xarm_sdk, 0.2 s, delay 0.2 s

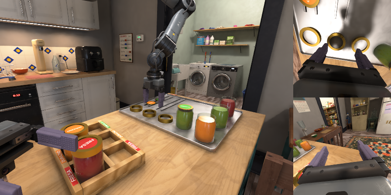R 582 -138 172, 66 74 -10, 75 -66 0, 94. L 211 295 80, 0 1 -100, 95 30 0, 86. Base. Camera 809 -109 330, -81 50 -30, 52 86 1
right.set_servo_cartesian([582.0, -138.3, 171.5, -178.7, -84.2, 47.2])
right.set_gripper_position(847)
left.set_servo_cartesian([211.2, 294.9, 80.3, -179.9, -0.3, 107.4])
left.set_gripper_position(779)
base.move(0.0, 0.0, 0.0)

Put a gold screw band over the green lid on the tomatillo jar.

right.set_servo_cartesian([582.3, -138.1, 171.8, -178.8, -84.2, 47.3])
left.set_servo_cartesian([188.4, 287.2, 49.6, -180.2, -0.2, 126.5])
